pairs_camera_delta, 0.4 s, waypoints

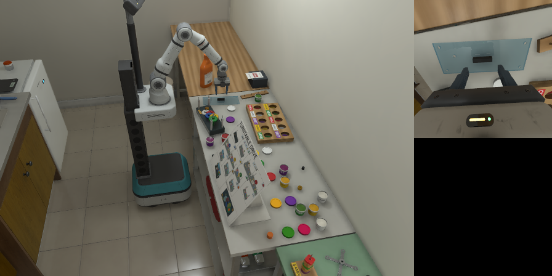R 109 -340 2432, 0 75 66, 99 -7 9, 68. Base. Camera 1462, 1 -74 -67

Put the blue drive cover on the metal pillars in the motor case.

position x=+0 y=-2 z=+9 rotation rx=+1.1 ry=+1.6 rz=+1.6 | base forward=+0 left=+0 turn_left=+0.0
